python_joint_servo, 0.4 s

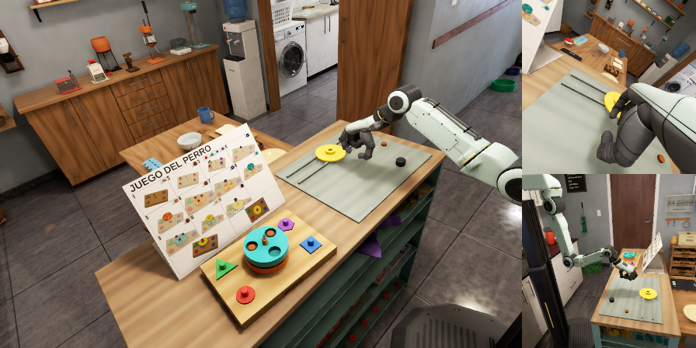R joints 30 1 113 4 -77 3, 528 -211 993, 4 8 -100, 86 -50 0, 17, tips 22 31 128, 23 81 130, 8 52 89, -13 48 80. Torso joints 809. Base. Camera 388 665 1590, 42 -69 -59, -89 -43 -13
arm.servo_j([0.520, 0.015, 1.970, 0.071, -1.341, 0.046])
arm.gripper.move(0.017)
arm.move_thumb(0.022, 0.031, 0.128)
arm.move_index(0.023, 0.081, 0.130)
arm.move_middle(0.008, 0.052, 0.089)
arm.move_ring(-0.013, 0.048, 0.080)
torso.move(0.809)
base.move(0.000, 0.000, 0.000)

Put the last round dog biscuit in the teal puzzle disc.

arm.servo_j([0.785, 0.078, 1.838, 0.200, -1.296, -0.140])
arm.move_index(0.023, 0.081, 0.131)
arm.move_middle(0.008, 0.053, 0.089)
